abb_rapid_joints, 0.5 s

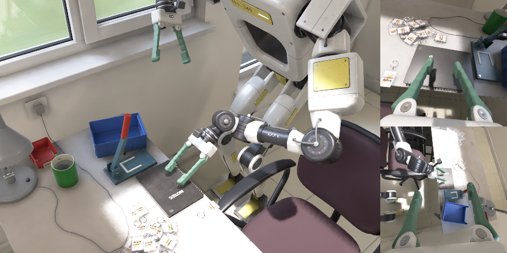R joints 116 29 -55 129 -82 -7 -91, 499 -14 374, 30 61 -73, 92 1 38, 124. L joints 71 37 -89 112 45 -69 -134, 624 185 56, 82 0 -57, 0 -100 0, 56. Torso joints 396. Camera 1147 889 1044, -48 -58 -66, -79 61 3
T_ROB_R: MoveAbsJ [116.2,29.2,-55.3,129.4,-82.3,-7.4,-90.5], vmax, fine, tool0;
T_ROB_R: g_MoveTo 124.0;
T_ROB_L: MoveAbsJ [71.4,37.0,-88.9,112.2,44.9,-69.4,-134.0], vmax, fine, tool0;
T_ROB_L: g_MoveTo 56.0;
Set_torso [396.0];

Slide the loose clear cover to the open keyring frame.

T_ROB_R: MoveAbsJ [116.2,29.1,-55.3,129.3,-82.2,-7.5,-90.7], vmax, fine, tool0;
T_ROB_L: MoveAbsJ [71.5,36.7,-90.6,111.8,47.0,-68.9,-134.6], vmax, fine, tool0;
T_ROB_L: g_MoveTo 16.0;
